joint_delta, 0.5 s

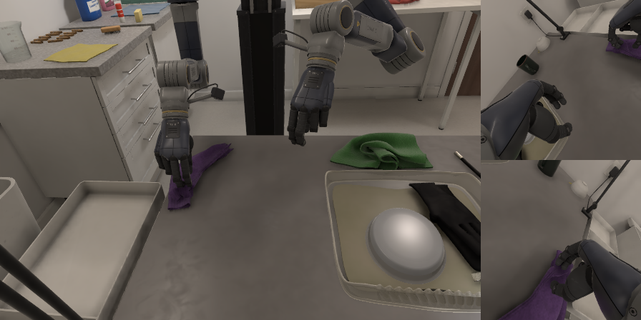R joints -3 10 -4 98 -1 -71 4, 505 -150 796, 0 0 -100, 100 6 0, 30, tips 15 26 124, 23 71 125, 6 70 125, -10 40 66, -21 39 59. L joints 51 43 -79 112 31 -79 25, 469 119 892, 0 0 -100, -94 34 0, 36, tips 15 -22 124, 24 -72 125, 6 -72 126, -10 -41 66, -21 -39 59. Torso joints 571. Base. Camera 1062 78 1267, -79 -14 -60, -11 99 -8

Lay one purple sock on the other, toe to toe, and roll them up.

R500497500470499535501545t499477501i500520500m500522500r500500500l500500500 L500500500500500500500501t500499500m500501500r500500500l501500499 B500500500
